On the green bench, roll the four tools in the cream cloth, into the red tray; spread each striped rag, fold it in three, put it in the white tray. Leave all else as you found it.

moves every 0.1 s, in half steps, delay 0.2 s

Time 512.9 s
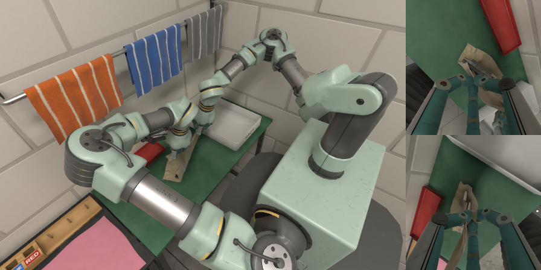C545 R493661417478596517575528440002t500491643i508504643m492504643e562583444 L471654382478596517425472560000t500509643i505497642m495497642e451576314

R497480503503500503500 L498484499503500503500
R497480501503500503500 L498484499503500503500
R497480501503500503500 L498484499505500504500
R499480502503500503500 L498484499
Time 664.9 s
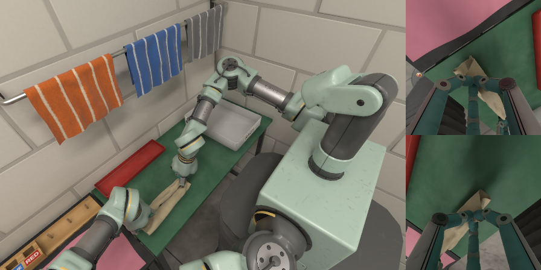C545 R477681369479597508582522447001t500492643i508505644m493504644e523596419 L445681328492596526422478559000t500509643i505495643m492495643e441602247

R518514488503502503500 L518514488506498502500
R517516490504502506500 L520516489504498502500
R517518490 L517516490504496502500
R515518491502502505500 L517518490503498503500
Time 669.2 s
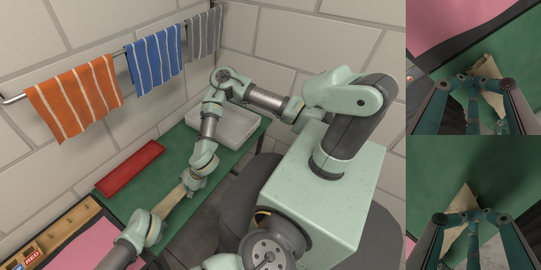C545 R482692364472595514579531447001t500492643i508505644m493504644e518603415 L452692323486594532422470555000t500509643i505495643m492495643e443611242

R508508497 L506508496
R507510499e497504497 L506510496501500498500
R507510499e498508499 L505510498499500497500
R506510500499500497500e500508500 L503508497
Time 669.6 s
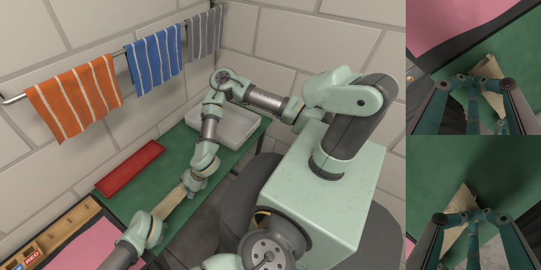C545 R483694364472595514579531447001t500492643i508505644m493504644e518604415 L453694323486594532422470555000t500509643i505495643m492495643e443612242

R504510500497500497500e502512505 L503508499497502497500e495498511
R504508502497500497500 L503508499
R504504502 L503504499497500497500
R504504502 L503504499
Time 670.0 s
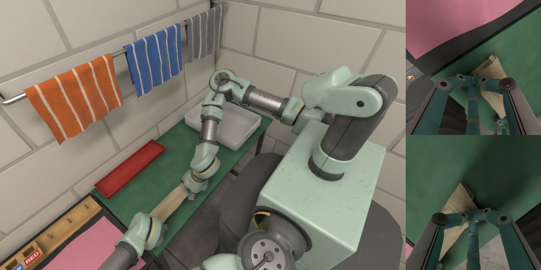C545 R483696364473595513579529446001t500492643i508505644m493504644e518605415 L453696322488594531422472555000t500509643i505495643m493495643e443612242

hold
Li477519475
hold
Lm530517472
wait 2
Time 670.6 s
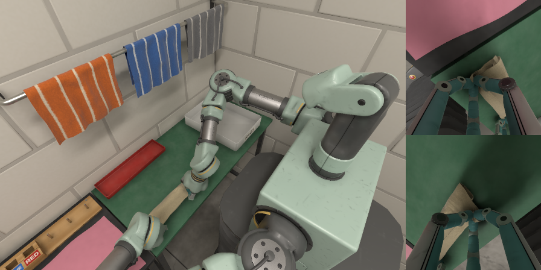C545 R484696364473596513579529446001t500492643i508505644m493504644e518606415 L453696322489595530421473555000t500509643i501494641m492496643e442612243

R506496500499500497500t500521486i472484475m528484475 L504494500t500480487i479516479m528515476
R508492501497500497500t500509495i485491489m515491489 L505490498500502500500t500491495i491509492m515508490
R510484502496498494500t500494502i503501500m497502500 L507480494496502498500t500506502i509499502m498498500
R512476503496496494500t500490504i509505503m491505503 L505474493494502500500t500511504i515495505m491494503
R510470502497494492500t500486504i512507503m487508503 L504470495490504498500t500513504i518494505m489492503
R506470502497494492500i511507503 L504470500490506498500
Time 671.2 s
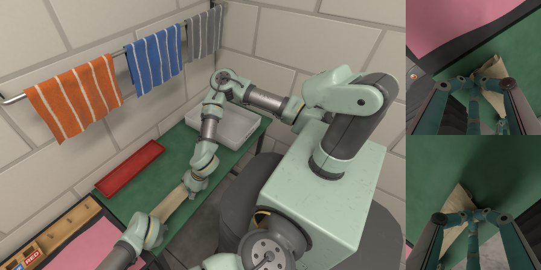C545 R485694364477597510581525447012t500485646i512506645m489506645e519605416 L453694321490595528422475557012t500516645i510492644m488493645e443610242

R501474503497494492500t500496500i505503501m495503501 L501472503490510498500t500503500i506498501m496497501
R500478504499492493500i501501500 L500474504489510500500i501500500
R500480506499492491500 L498478506489510500500t500499500i499501500
R498480506499492491500 L498480506489510500500t500501500i500501500m499500500
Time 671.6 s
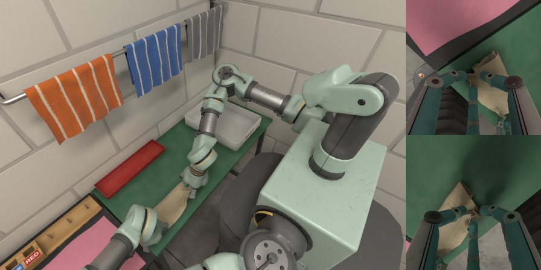C545 R485690364481598508584521450028t500478646i519511647m481511647e521601418 L453689321492597523425479562027t500521646i519489646m481489647e442607244

R498484506499492491500 L498484506489510500500t500501500
R498488504499492493500t500499500i501500500m499501500 L498486506489510500500t500502500i501499500
R498490504499492493500 L498490506491510501500t500501500i501499500
R497492503499492493500t500496500i503502500m496502500 L500492506493512501500t500504500i504497500m496498500
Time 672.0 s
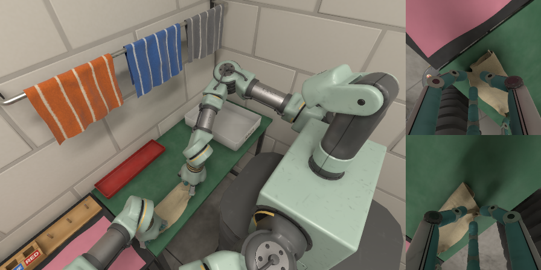C545 R485688365485599507587516454028t500478646i519511647m481511647e521599418 L453687322493598518428483567028t500522646i519490646m481489647e441603248

R497492503500490494500t500488500i510506500m489506500 L498492506493512501500t500512500i511494500m489494500
R498494504500490494500t500480500i517510500m483510500 L500492506493512501500t500520500i518490500m482490500
R498492504500490494500t500475500i522513500m478513500 L498492506491512501500t500525500i522487500m478487500
R498494504500490494500t500477500i521512500m479512500 L500494506494512500500t500523500i521488500m479488500
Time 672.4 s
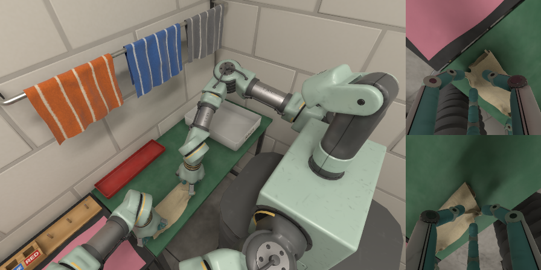C545 R484687366489599506590513459048t500467647i527516647m473516647e521598418 L452686323494599514433486573049t500533647i528484647m472484647e440601252

R498494504500490496500 L499494508494512500500
R498494504500490496500 L499494508494512500500t500507500
R498494504500490496500 L498494506491512501500
R498494504500490494500t500499500 L498494506491512501500
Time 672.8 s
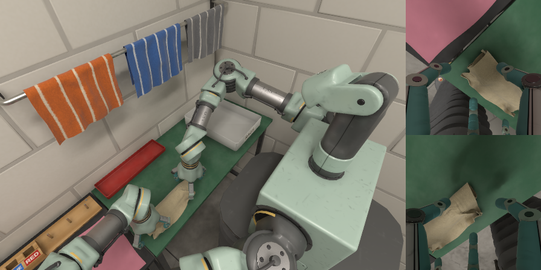C545 R483686366492600505593510464093t500445647i547527647m453527647e521597417 L451686324495599510438489578094t500556647i547473647m452473647e439600255

R497494503500490494500 L498494506493514501500
R496494505500492494500 L500494506494514500500
R496496505500490494500 L500494506494512500500
R498496504500490494500 L499494508494512500500
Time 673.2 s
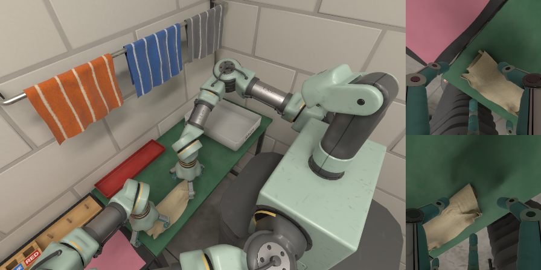C545 R482686367495600505595506469095t500444647i548527647m452528647e521597417 L450685325495600506445493583096t500556647i548472647m452472647e438598259

R498496504500490494500 L499494508493512501500
R498496504500490496500 L497496507493512501500
R496496505500490496500 L497496507491512501500
R496496505500490496500 L497496507492512499500
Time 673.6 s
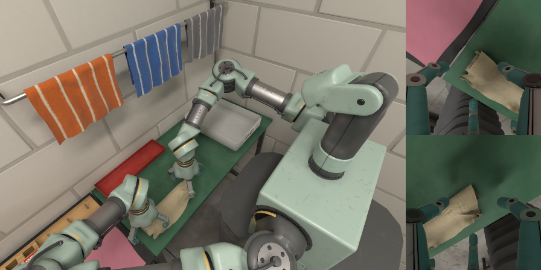C545 R481685368499600505597502475095t500444647i548528647m452528647e520596416 L450685326496600502451496587096t500556647i548472647m452472647e438596263

R497496503500492494500 L499496508494514500500
R497496503500492494500 L499496508493512501500
R497496503500492494500 L500496506493512501500
R497496503500492496500 L500496506493510501500
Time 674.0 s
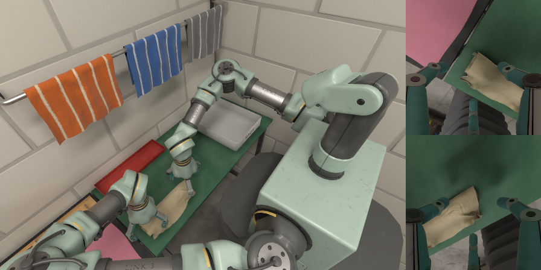C545 R480685368502600505598499480095t500444647i548528647m452528647e520596415 L449685327496600498457500590096t500556647i548472647m452472647e438595267

R498498504500492496500 L500496506496508500500
L500496504497506501500
L501498503498504499500
hold
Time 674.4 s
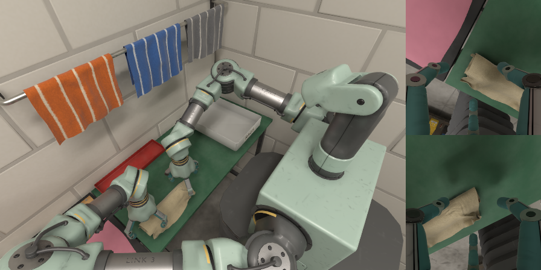C545 R480685369505600505599496485095t500444647i548528647m452528647e519596414 L448685328495600495462503593096t500556647i548472647m452472647e437594270

hold
hold
R501498503t500504500i497498500m503498500 L504498502t500495500i496502500m504502500
R498502504t500505500i496498500m508495500 L501502503
R498506506t500505500m504498500 L500506504t500495500i496502500m504502500
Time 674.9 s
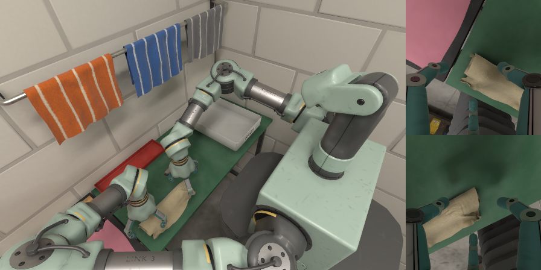C545 R480685369505600505599496485095t500444647i548527647m452528647e519596414 L448685328496600494463504593096t500556647i548472647m452472647e437594270

R496510505t500504500i496498500m504498500 L500510506i495503500m504502500
R496512505t500504500i496498500m503498500 L500512506t500490499i486508499m514508499
R496514505t500504500i496498500 L500514506t500497500i496503500m504502500
R498516504499498502500t500507500i491495499m510494499 L500516504t500501500i502499500m498499500
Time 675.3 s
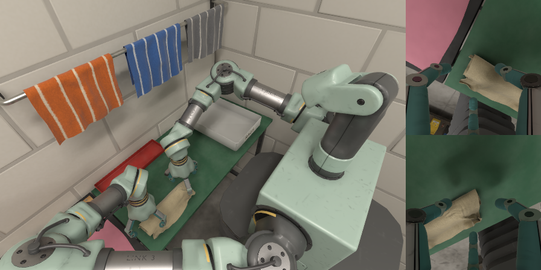C545 R479686370505600505599496485084t500450647i544525647m457525647e519598414 L448686329496600494463504593084t500550647i543475647m456475647e437595271

R499516502t500502500i498499500m501499500 L501516503e496522505
R502516501 L502516501i505497500e496526500
R502516501 L502516501e495530496
R502516501 L502514501
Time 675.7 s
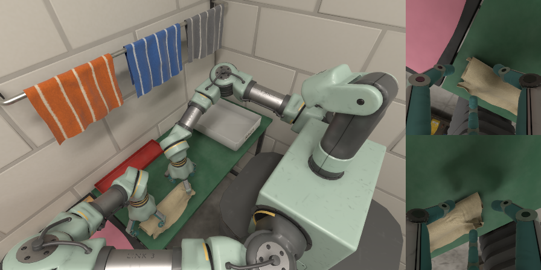C545 R478690370504600505599496486072t500455647i538522646m463521647e518600414 L447689330496600494463504593082t500549647i542476647m458476647e436598272

R502514501 L503514499
R502510501 L503510499
R504506500 L504508500
R504504500
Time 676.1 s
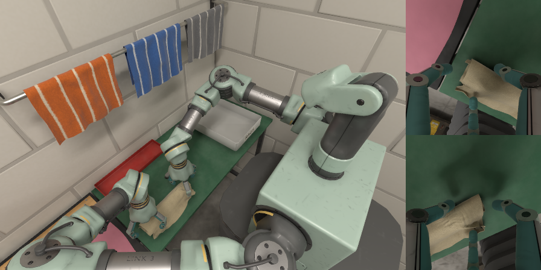C545 R478693370504600505599496486075t500454647i539523647m460522647e518602414 L447692330496600494463504593084t500550647i543475646m457475647e436601272

hold
L502498501
hold
R502496501
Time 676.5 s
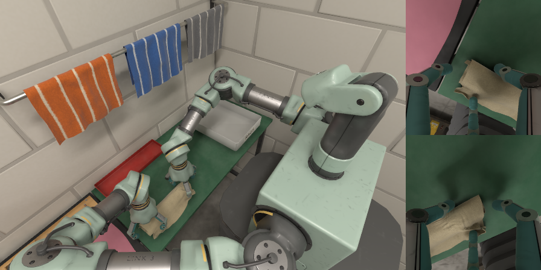C545 R478694370504600505599496486076t500454647i539523647m460522647e518603414 L447694330496600494463504593084t500550647i543475646m457475647e436602272

hold
R502498501
R502502501 L503500499
R503504499502500501500 L503502499
R504504500 L503504499
R504504500 L502504501
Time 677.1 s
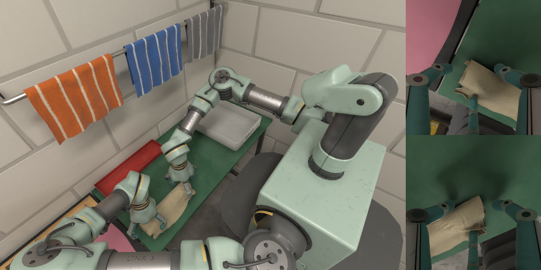C545 R478694370504600505599497486076t500454647i539523647m460522647e518603413 L447694330496600494463504593084t500550647i543475646m457475647e436602272

R504504502 L504504502
R502504501 L504502502
R502504501 L504502502501498503500
R503504499 L503502499
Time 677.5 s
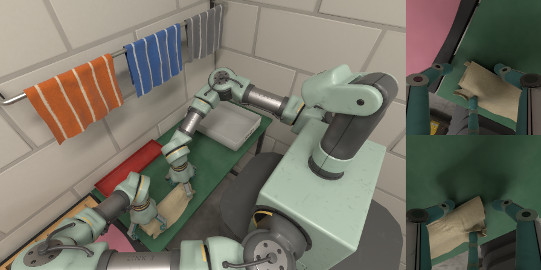C545 R478695370504600506599497486076t500454647i539523647m460522647e517603413 L447695330496600494463504593084t500550647i543475646m457475647e436603273

R504504500 L503504499
R504504500 L503504499500500500500
R504504502
R502498501m499501500 L502496501
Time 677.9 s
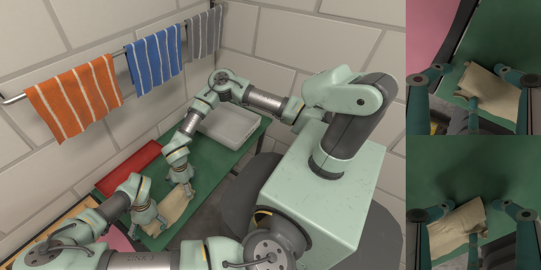C545 R478696370504600506599497486075t500454647i539523647m461522647e517604413 L447696330495600495462503593083t500550647i543475646m457475646e436603273

L502496501
Rm499502500
hold
hold
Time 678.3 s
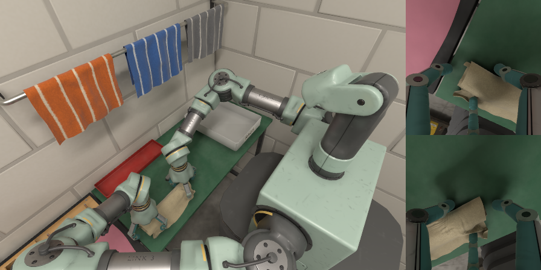C545 R477696370504600505599497486076t500454647i539523647m460523646e517604413 L447696330495600495462503593084t500550647i543475646m457475647e436603273

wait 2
L503498499
Rm499500501 L503500499
R504500502 L503502499
R504502502
hold
L502502501
Lm500499501
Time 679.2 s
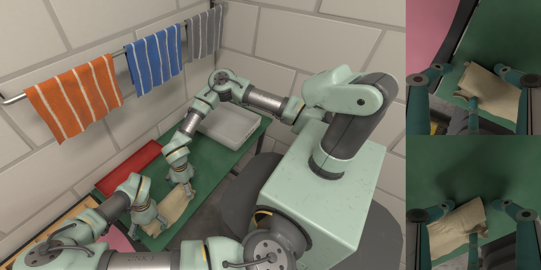C545 R478696370504600505599497486076t500454647i539523647m460523647e517604413 L447696330496600495462503593083t500550647i543475646m457475646e436604272

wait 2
Rt500502500i498498500m502499500 Lt500498500i498501500m502501500
Rt500506499i493496499m507496499 Lt500494499i493504499m507505499
Rt500501500i498499500m502499500 Lt500499500i499500500m501501500
Rt500508499i490495498m510494498 Lt500492499i491505499m510506499
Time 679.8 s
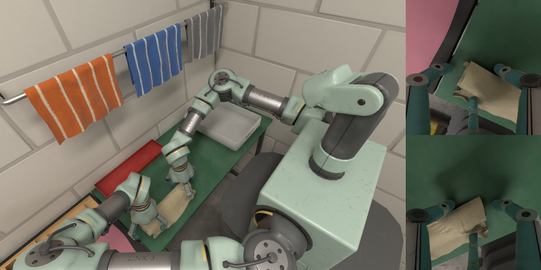C545 R478696370504600505599496486072t500456647i538522647m461522646e517604413 L447696330496600495462503593080t500548647i541476646m458475646e436604273

Rt500501500i499499500m501500500 Lt500499501i499500501m501501501
Rt500504500i495497500m505497500 Lt500496500i495503500m505503500
Ri500500501m500500501 L503500499i500500501m500500501
R503500499t500504500i495497499m505497500 Lt500497499i496502499m503502500
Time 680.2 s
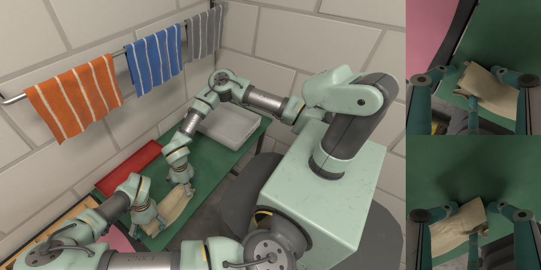C545 R478696370504600505599497486060t500461646i532518646m467519646e517604413 L447696330496600495462503593068t500543646i536479647m463479646e436604273

R503502499t500504500i495497499m505497500 Lt500493499i492505498m508505499
R502502501i496498499m504498500 L500502500t500495500i493504499m506504500
Li496502500
Rt500502500 Lt500498500
Rt500501500i500500501
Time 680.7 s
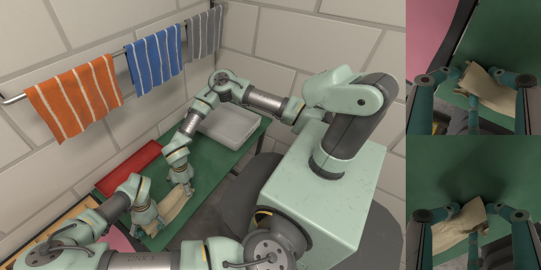C545 R478696370504600505599497486052t500465646i528516645m470517645e517604413 L447696330496600495462503593056t500537646i530483646m468482645e436604273

Rm501500501
R504502502i501500501m500500501 Lt500499500m501500501
Rt500499500i502501500m499501501 Lt500501500i502499500m500499501
Rt500498500i504502500m497502501 Lt500503501i504498501m498498501
Rt500497500i505503500 Lt500504501i505497501m497497501
Rm496503501 L503502499m496497501
Rt500498500m496503501 Lt500503500m496497501
Rm495503501 L503502499m496497502
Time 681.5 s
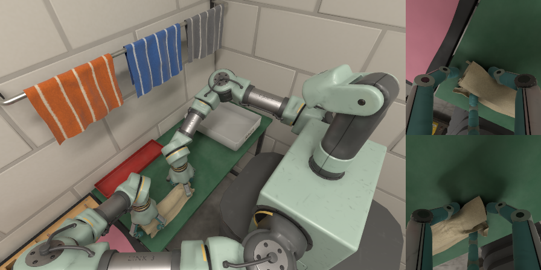C545 R478696370504600505599497486056t500463646i532518646m470517646e517605413 L447696330496600495462503593060t500539647i533481647m468482646e436604273

Rt500498501m495503502 Lm495496502
Rt500501500i498499500m500501501 L503500499t500498500i497502500m501500501
Rt500506499i492495498m507496499 Lt500493499i493504498m506503499
Rt500511497i486492496m513493496 L503502499t500490498i488507497m510505498
Rt500511497i486492496m514492496 Li491505497
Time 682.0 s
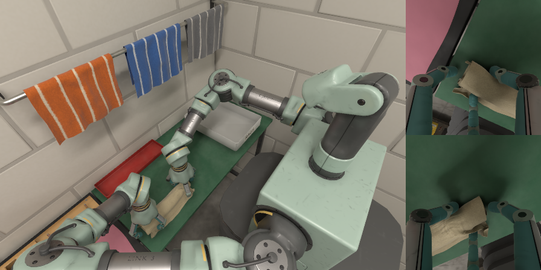C545 R478696370504600505599497486058t500462646i532519646m469518646e517604413 L447696330496600495462503593062t500540647i533480647m467482646e436604273

R504500502t500507499i493496499m509496499 Li496503500m506502500
Rt500502501i499499501m502499501 Lt500498501i500500501m502500501
R504498500i502501502 L503500499m499499501
R504500502m499501501 Li501499501m499499501
